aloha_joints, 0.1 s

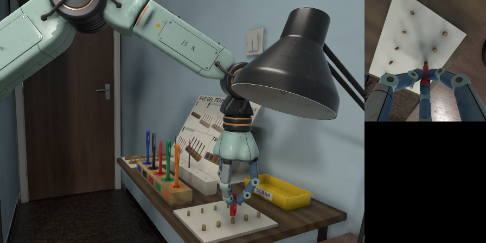R joints 33 34 78 7 59 65, 472 -314 69, 0 1 -100, -21 -98 -1, 7, tips 0 -12 146, 10 6 146, -10 5 146. Torso joints 155. Base. Camera 31 -698 309, 60 79 -13, 79 -61 2
[0.580, 0.590, 1.359, 0.131, 1.034, 1.142, 0.05, 0.000, -0.012, 0.146, 0.010, 0.006, 0.146, -0.010, 0.005, 0.146, 0.155, 0.000, 0.000, 0.000]

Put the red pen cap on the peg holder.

[0.579, 0.598, 1.365, 0.132, 1.021, 1.141, 0.00, 0.000, -0.002, 0.142, -0.001, 0.000, 0.140, 0.002, -0.002, 0.139, 0.155, 0.000, 0.000, 0.000]
